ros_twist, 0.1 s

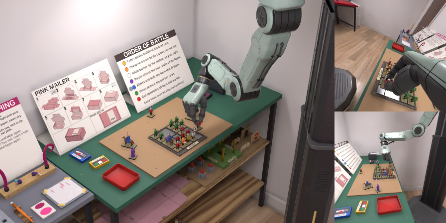R 332 -332 102, -11 18 -98, 70 71 5, 1, tips 19 42 148, 21 69 150, 8 53 76, -13 51 68. Base. Camera 287 1518 1370, 8 -83 -55, -100 -9 -1

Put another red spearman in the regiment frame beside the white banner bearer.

twist: {linear: {x: -0.002, y: -0.005, z: -0.078}, angular: {x: 0.00, y: 0.00, z: 0.00}}
gripper: {position: 0.001}
thumb: {thumb_x: 0.000, thumb_y: 0.000, thumb_z: 0.000}
index: {index_x: 0.000, index_y: 0.000, index_z: 0.000}
middle: {middle_x: 0.000, middle_y: 0.000, middle_z: 0.000}
ring: {ring_x: 0.000, ring_y: 0.000, ring_z: 0.000}
cmd_vel: {linear: {x: 0.000, y: 0.000}, angular: {z: 0.00}}
